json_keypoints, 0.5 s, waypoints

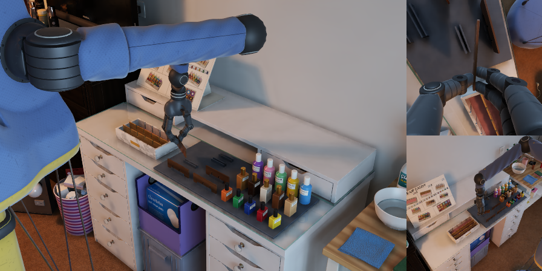R 718 -99 111, -5 3 -100, -82 57 6, 0, tips 0 -11 176, 15 10 178, -15 10 177. Base. Camera -639 -1132 1136, 71 48 -51, 55 -83 -1
{"arm": {"points": [723.5, -102.9, 230.6, 726.1, -105.1, 110.2, 709.6, -93.8, 111.3], "thumb": [0.0, -10.5, 176.0], "index": [15.2, 9.6, 178.0], "middle": [-15.2, 9.8, 177.4]}, "base": [0.0, 0.0, 0.000]}

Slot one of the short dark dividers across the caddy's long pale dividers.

{"arm": {"points": [759.0, 25.9, 240.4, 759.8, 23.4, 120.0, 752.2, 41.8, 121.3], "thumb": [0.0, 11.4, 163.9], "index": [15.2, -9.6, 169.1], "middle": [-15.2, -6.5, 169.7]}, "base": [0.0, 0.1, 0.000]}
